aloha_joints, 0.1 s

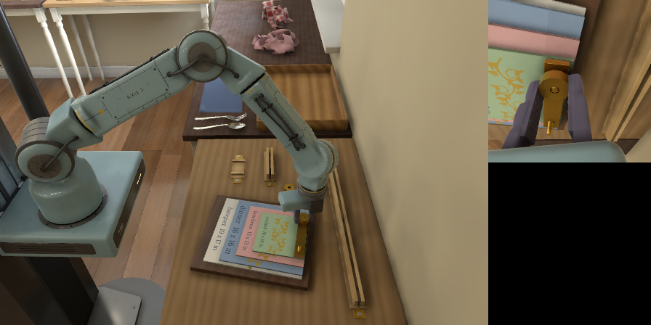R joints -16 59 -25 85 19 50 43, 652 12 64, 0 0 -100, 98 21 0, 27. Torso joints 582. Base. Camera 544 -650 819, -6 75 -65, 100 4 -4
[-0.280, 1.037, -0.439, 1.479, 0.334, 0.876, 0.745, 0.37, 0.582, 0.000, 0.000, 0.000]

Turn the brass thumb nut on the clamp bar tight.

[-0.341, 1.067, -0.566, 1.481, 0.460, 0.938, 1.100, 0.00, 0.583, 0.000, 0.000, 0.000]
